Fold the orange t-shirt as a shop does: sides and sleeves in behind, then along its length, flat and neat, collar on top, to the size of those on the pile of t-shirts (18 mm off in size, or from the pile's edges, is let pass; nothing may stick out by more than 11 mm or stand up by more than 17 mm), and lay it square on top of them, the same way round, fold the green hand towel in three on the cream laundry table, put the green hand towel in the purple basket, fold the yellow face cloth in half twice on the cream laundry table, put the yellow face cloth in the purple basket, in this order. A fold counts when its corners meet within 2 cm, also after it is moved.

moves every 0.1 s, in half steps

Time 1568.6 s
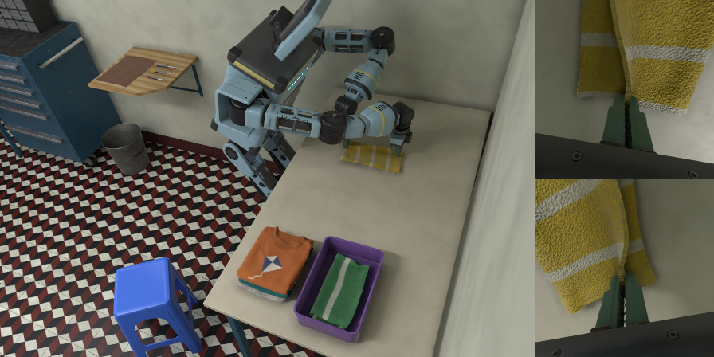C545 R590835594500600500546500589003e521764563 L540834613500600500453500412003e583743665

R501478494 L502476502
R503476491 L507474505
R505478491 L511476508
R505486493 L514486510
R508496497 L516496512
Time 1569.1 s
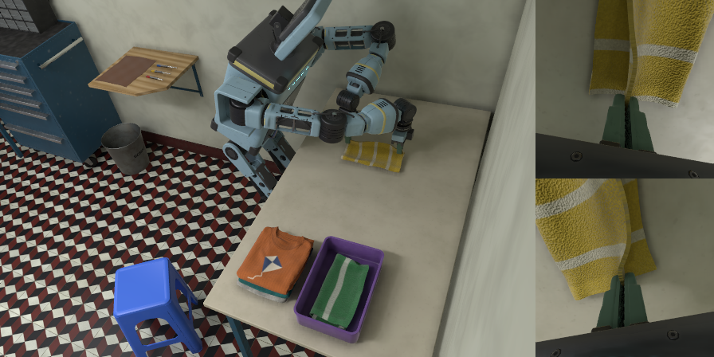C545 R591830592500600500546500589003e521761561 L542828615500600500453500412003e584739669

R508504501 L516506514
R509510505 L517512517
R507514507 L513514516e502502512
R505514507 L508516513
R505514503 L506518509
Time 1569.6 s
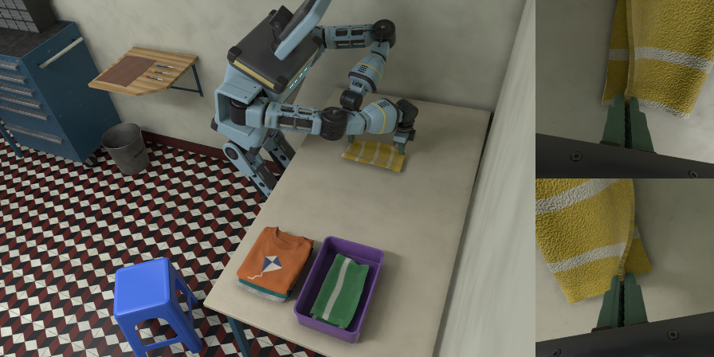C545 R593832593500600500546500589003e522762566 L546832619500600500453500412003e585740673

R503518504 L505520507
R503516504 L503516504
R503512504 L500512502
L500506500
hold
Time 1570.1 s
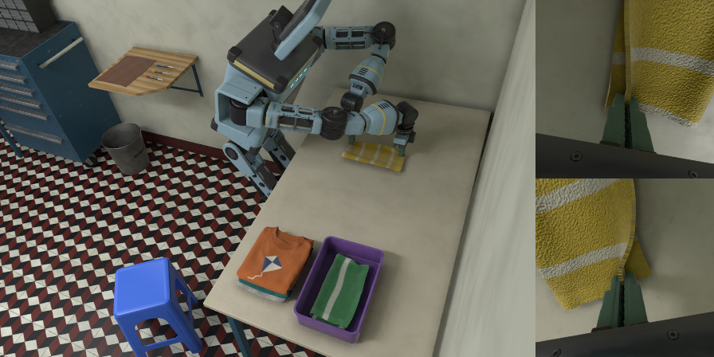C545 R594835594500600500546500589003e522764569 L546835620500600500453500412003e585742674

hold
R500504500 L500504498
R500508500 L499508494
R500510502502500500500 L499510494
R502510502504500499511 L499512496500500500511
R503506504506500497500 L500510502502500500500
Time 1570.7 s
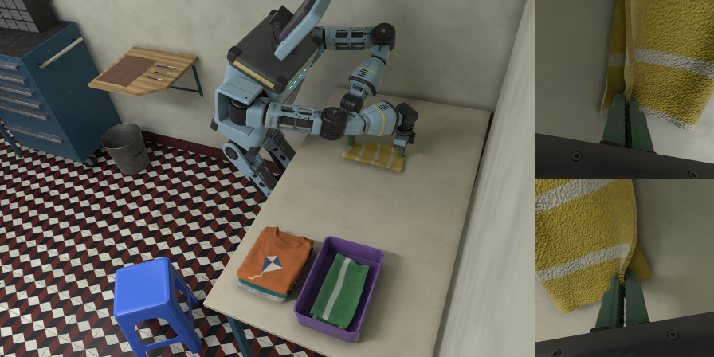C545 R594837594501600501546498589012e522765570 L546836618500600500453500412006e585744673

R503502508507500495514 L503508508504500499520
R505498507509500494500 L506500509506500497500
R506498511511500494514 L506500511507500495514
R508496513511500494500 L506500513508500497500
R506494513510500496500 L506498513504500497505
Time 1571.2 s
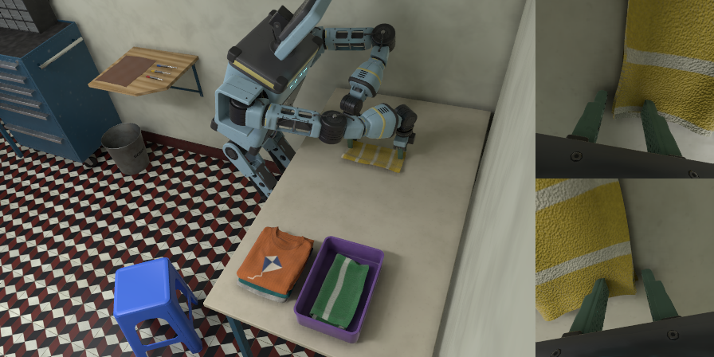C545 R595837597506599510546489588040e521766566 L547837621503600505453506412040e585743672

R503492508506500497500 L506494509
R498486502 L503488504498500502505
R493478497 L500482500493500505500
R489476496 L498482498491500506500e504486522
R491484497 L498488498492500503500
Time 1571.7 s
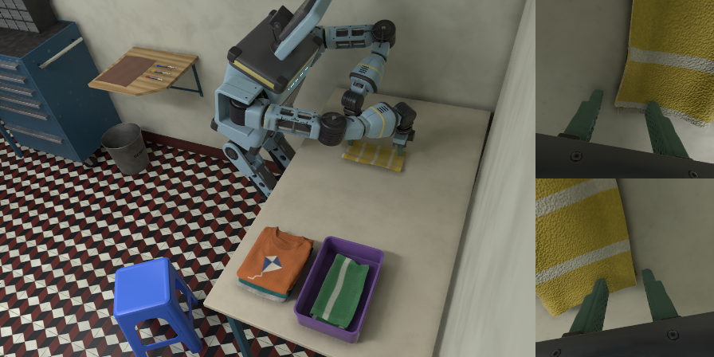C545 R594832598507599512546486588040e520764561 L548834622501600501453501412050e586741676

hold
hold
hold
R497494496 L498498498500506500500
R494488491 L498494498500512500500
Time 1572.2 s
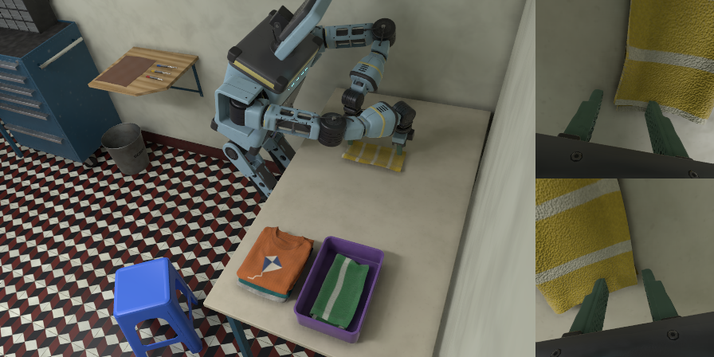C545 R594831597507599513546486588040e520764560 L548833622500600500452500412050e586740677

R489482482502500500500 L497490496500520500500
R484478476504500499500 L497486494500526500500
R479474469 L497486492500530500500
R476474465502500498500 L497488492500532500500
R475476461504500497500 L495492493500534500500
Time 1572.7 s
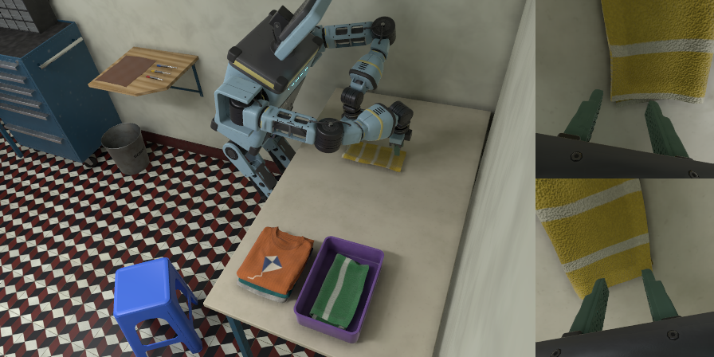C545 R589825590508599514546483587040e516761548 L547830620500600500432500427050e585738676

R473478460 L495496493500534498500e496488487
R471478456504500499500 L496498490500534498500e493490481
R468476453504500499500 L496498490500536498500e493490481
R465478449504500499500 L494500491500534498500e495494485
R465478449504500497500 L494498491499534496500
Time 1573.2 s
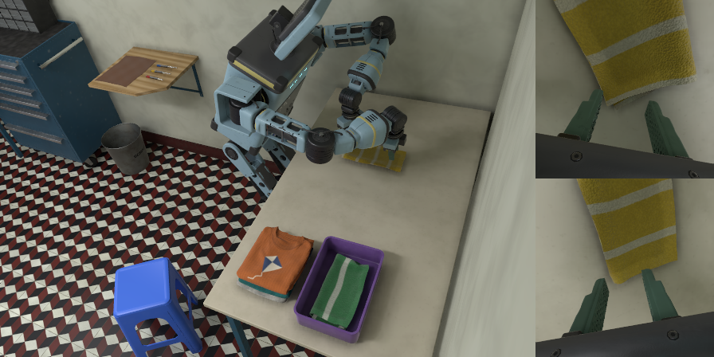C545 R581819578509598518546480587040e507758532 L546829618502600499412501453050e584735672

R465482449504500497500e457486448 L492498491499534496500
R463484447504500499500 L492498491500534498500
R466486451504500499500 L494500491500534498500
R468490453504500499500 L494502491499534496500
R469492457 L494502491499534496500
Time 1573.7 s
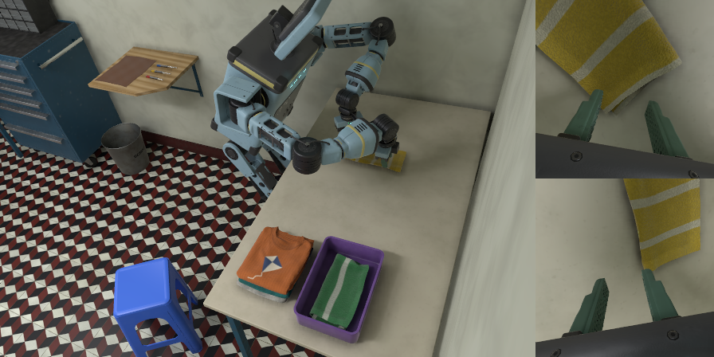C545 R572815564511597521545476586040e495756519 L544829615505600498401504484050e583734668

R469494458502500500500 L495502493501534496500
R471496460 L497502492501534496500
R473498462502500500500 L497504492501534494500e491492479
R476498463502500500500 L495508493501534494500e490492477
R476498465502500498500 L495510493501534496500
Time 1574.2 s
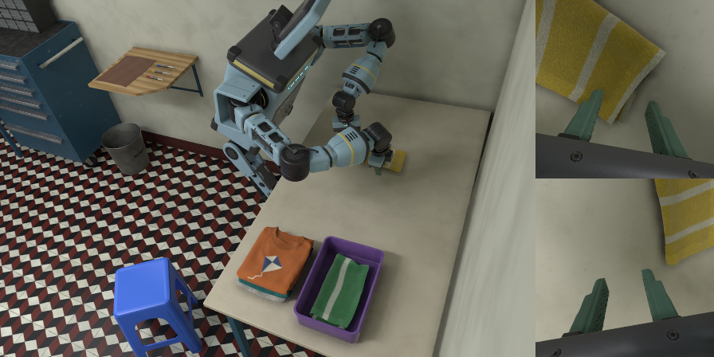C545 R565813553512597523545474585040e485755512 L543830613509600496402509517050e581733663

R477500469502500500500 L495510495501530496500
R479496473502500500500 L495508495499526496500
R485498480 L497506496500522498500
R490500486502500500500 L497504496500516498500
L500502498500508498500
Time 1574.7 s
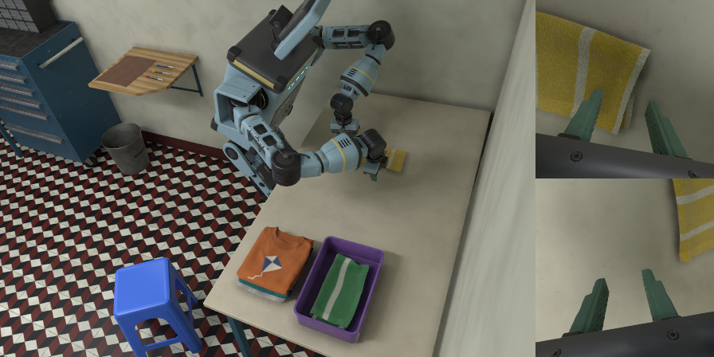C545 R560813546513596525545472585040e479756508 L542832612511599495409512539050e580733660

hold
L500500500
hold
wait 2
L504510497
L506520497
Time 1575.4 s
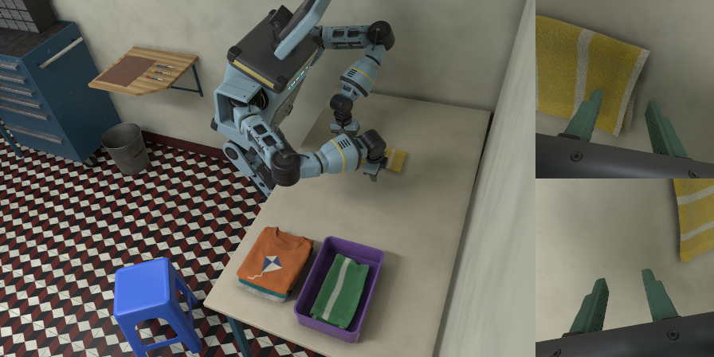C545 R559813546513596525545472585040e478756508 L542833612511599494409513540050e580734660

L504522497
L502520500
L502516500
L500512500500500500493e497504492
L502508500500500498500
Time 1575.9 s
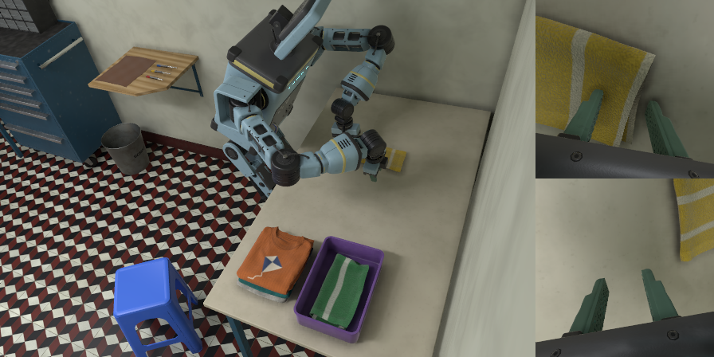C545 R560813546513596525545472585040e479756508 L542838611511599495409512540049e580738658

L506502497499500496487
L508500497497500494500
L508500497497500494492
L508500497497500492500
L508500497497500492493
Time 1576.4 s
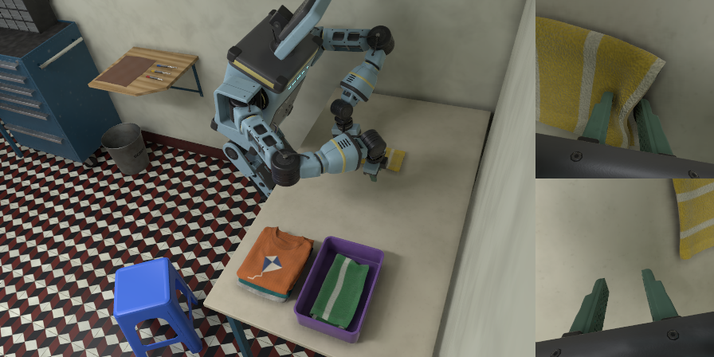C545 R560813546513596525545472585040e479756508 L544838611516598493410518540028e579737657

L508500497497500492500
L508500497497500494494
L508500497497500494500
L508500497497500496496
L506500497500500498500
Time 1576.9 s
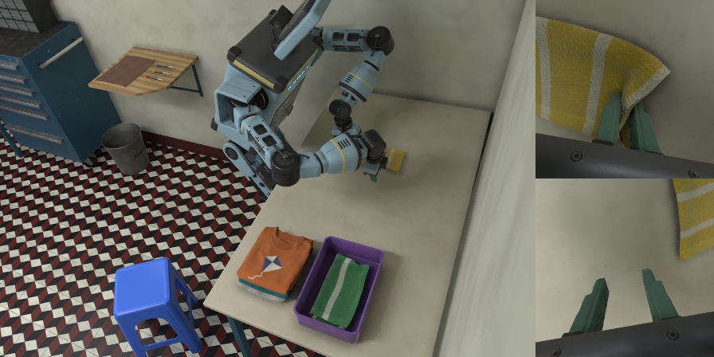C545 R560813546513596525545472585040e479756508 L546838610522597490411524539012e579737656

L506500497500500498494
L504498497500500500494
L504498499
L504498499
hold
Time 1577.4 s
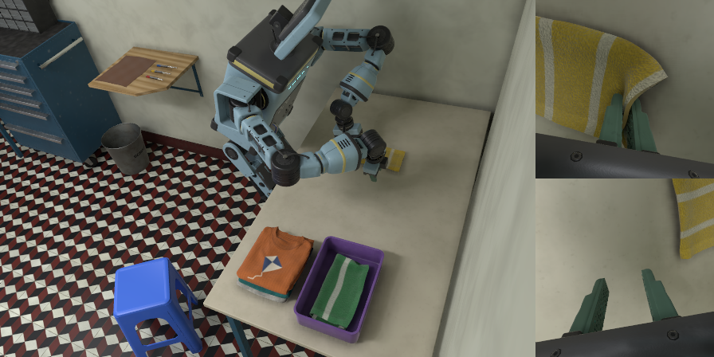C545 R560813546513596525545472585040e479756508 L547837609522597490411524539007e579737657

hold
hold
L500494500
L502488500
L502480498
L502476498
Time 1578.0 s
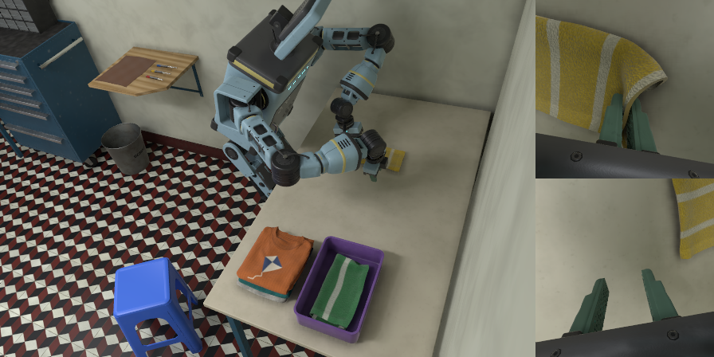C545 R560813546513596525545472585040e479756508 L547835609522597490411524539007e579735658

L506470497
L510466496e497468509
L512466496
L512470496
L515470493502500502500
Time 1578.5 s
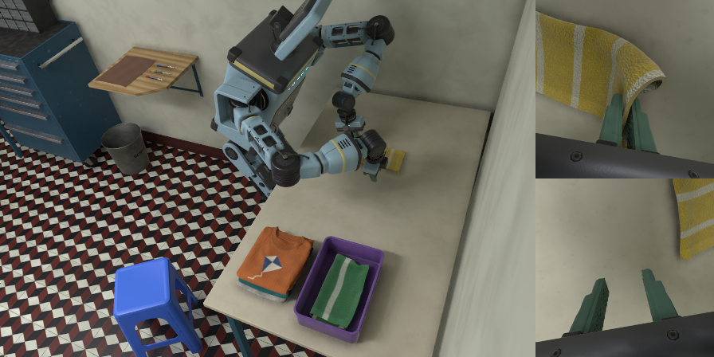C545 R560813546513596525545472585040e479756508 L550826608522597490411524539007e579728661

L519474493503500506500
L521474491503500508500
L523476490503500508500
L524480488503500508500
L526484488503500508500
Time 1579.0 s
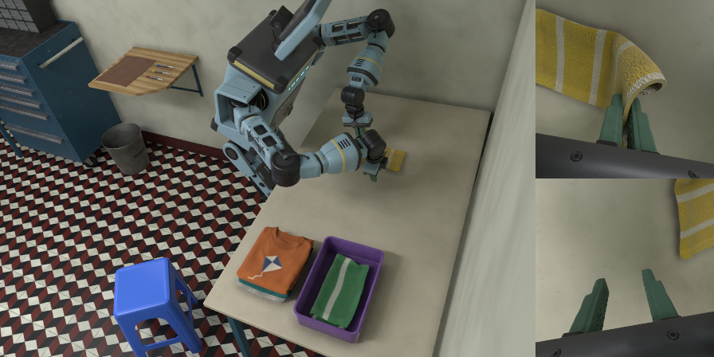C545 R560813546513596525545472585040e479756508 L556819606516598493410517540007e580724666

L526488488503498508500
L527490490504498510500e504502510
L526492488504498510500e503502508
L528494485504500510500e503506504
L526498488504500510500
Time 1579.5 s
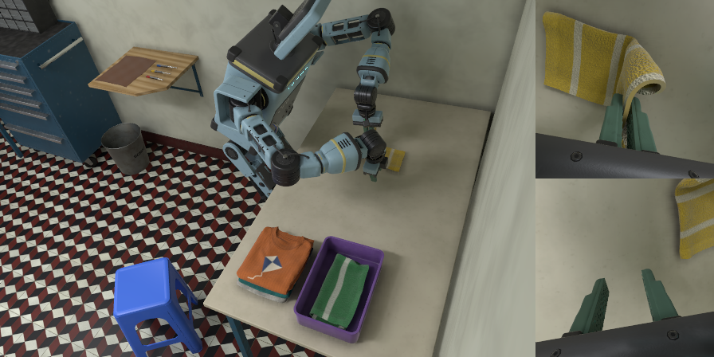C545 R559813546513596525545472585040e479756508 L563817602508600496408509539007e581725668

L525496490503498508500
L519498491503498506500
L513498492
hold
L502500500
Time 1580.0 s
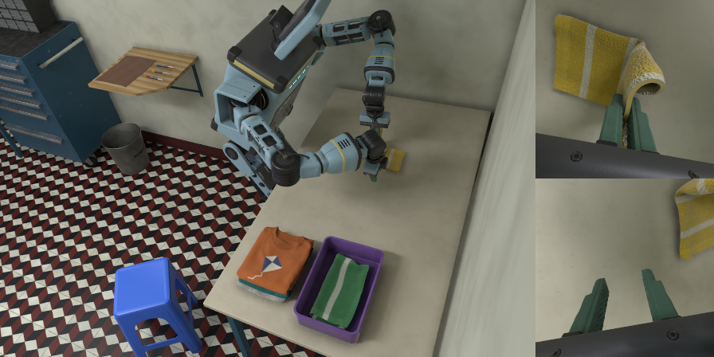C545 R560813546513596525545472585040e479756508 L568816600504600498408504539007e581727668

hold
L500500500500500502500
L500500500
hold
hold
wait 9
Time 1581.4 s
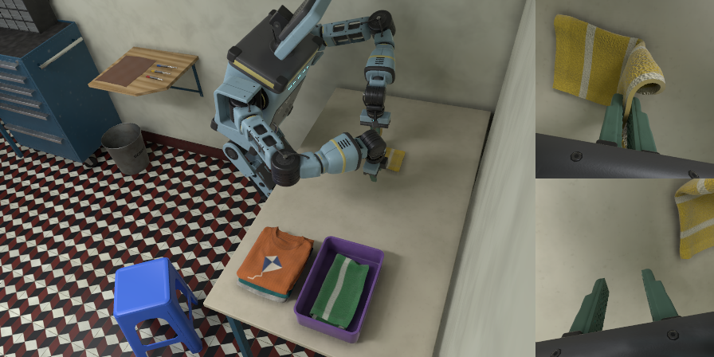C545 R560813546513596525545472585040e479756508 L568816600503600498408504539007e581727668

L506502497
L511502494502500502500
L515504493503500504500
L519504491501498504500
L524506488501498504500
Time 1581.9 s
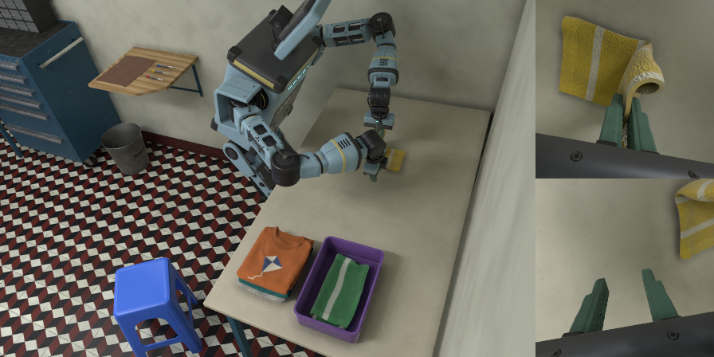C545 R560813546513596525545472585040e479756508 L572817598501600499407501538007e582729668

L524508488503500506500
L524512488503500506500
L524512488501498506500
L522512488501498504500
L523514490
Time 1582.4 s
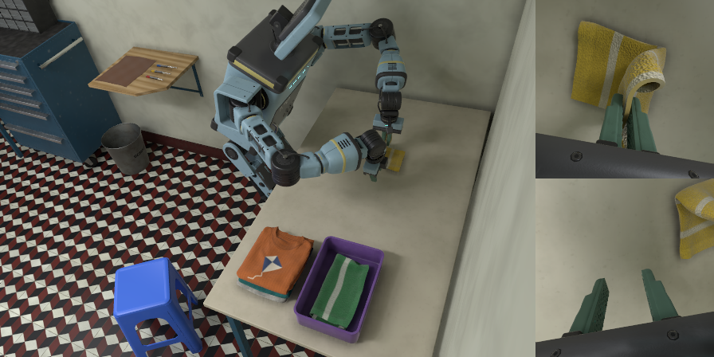C545 R560813546513596525545472585040e479756508 L579820595497600501407497537007e582734666

L523518490500500502500
L523520490
L521522491500500502500
L517524491
L515522491
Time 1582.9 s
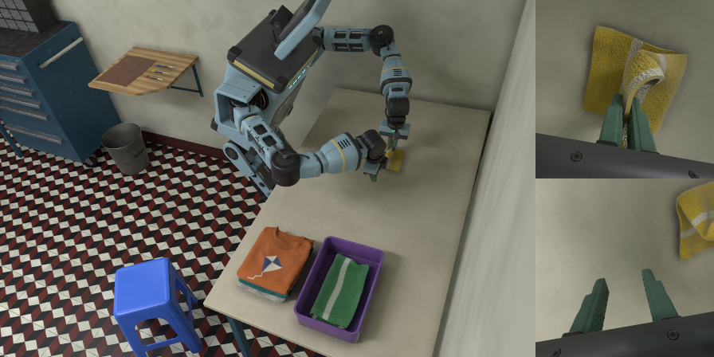C545 R560813546513596525545472585040e479756508 L584826593496600501407495537007e582740663

L511522494
L508518497500500498500
L506512497
L502506498
hold
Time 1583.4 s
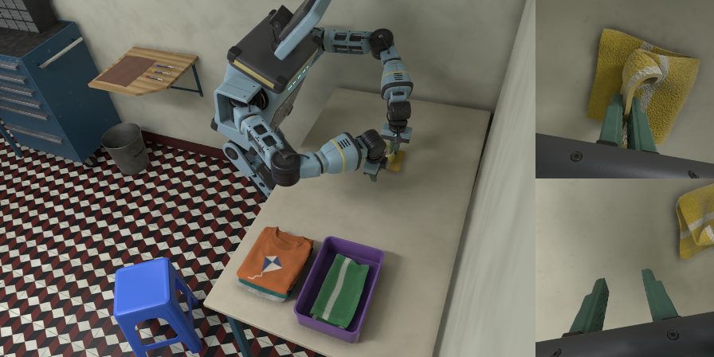C545 R560813546513596525545472585040e479756508 L586830592497600501407496537007e581743661

L500500500
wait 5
L500498500
hold
hold
hold
L500508500500496500500
L500514500500492500500
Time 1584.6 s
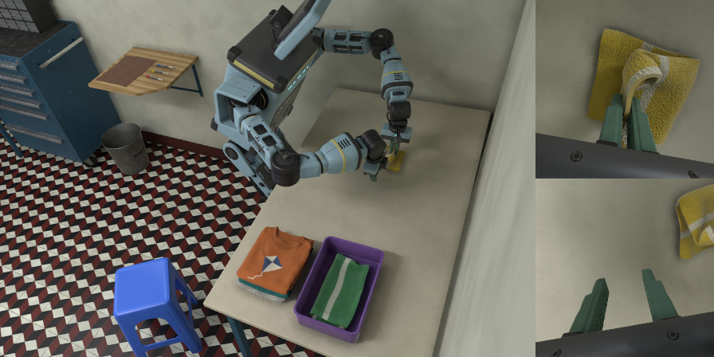C545 R560813546513596525545472585040e479756508 L586830592497600501407497536007e581743661

L498518502500490498500
L498518502499490496500
L497516505499492496500
L497514505497496496509e500494498
L502508502497498496500e500494498
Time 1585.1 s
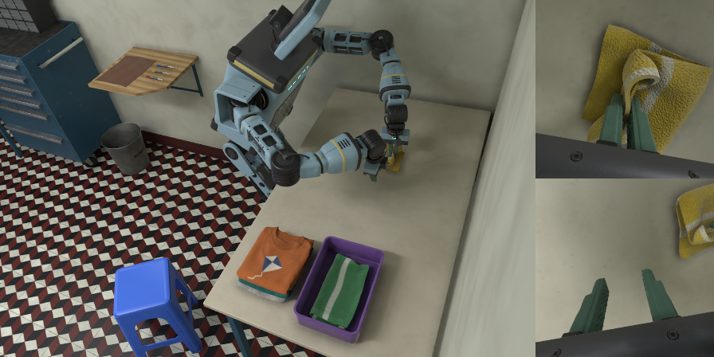C545 R560813546513596525545472585040e479756508 L586834593500600500404500530012e581744661

L508504497499498494516
L512500496499500492500
L513498496496500488514
L515496495496500487500
L513496496496500488513
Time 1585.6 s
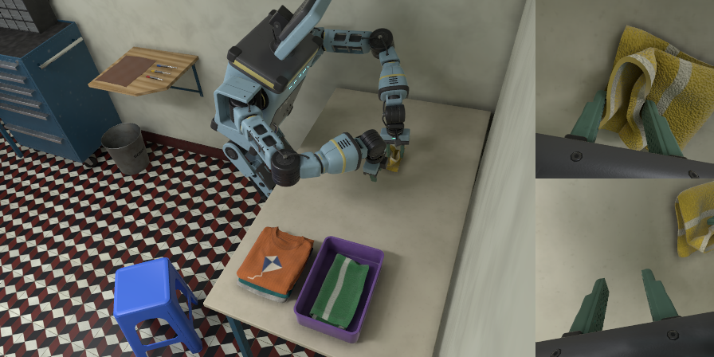C545 R560813546513596525545472585040e479756508 L589834592508600497405509529042e581742660

L513496496496500488500
L513496496496500490500
hold
L504500499500500498500
hold
